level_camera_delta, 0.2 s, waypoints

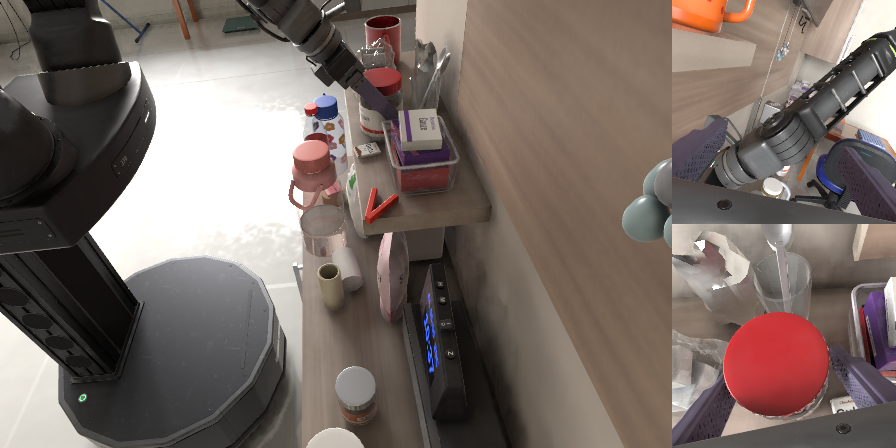R 41 400 729, 58 80 16, 26 0 -96, 90. L -129 147 803, 27 12 -95, -95 -11 -28, 110. Camera 766, -7 70 71, 99 10 0

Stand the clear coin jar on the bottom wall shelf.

R474477494500500500500 L500500500500500500500
